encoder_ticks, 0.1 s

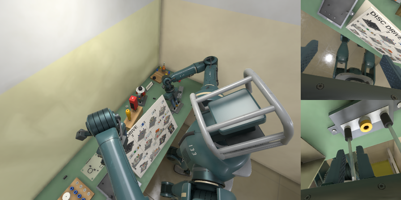R joints 67 97 -85 124 -73 90 -124, 209 -367 80, -43 26 -87, -51 -86 0, 20. L joints 152 27 -121 88 -38 97 -131, 393 138 432, 0 0 -100, 0 -100 0, 110. Torso joints 364. Base. Camera 233 274 958, 15 -58 -80, -97 -23 -1
2812,3149,1078,3457,1222,3071,632,20,3780,2355,674,3053,1620,3156,562,110,364,0,0,2048

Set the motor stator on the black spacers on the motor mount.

2816,3154,1087,3463,1229,3080,636,60,3781,2355,674,3054,1620,3156,562,110,364,0,0,2048
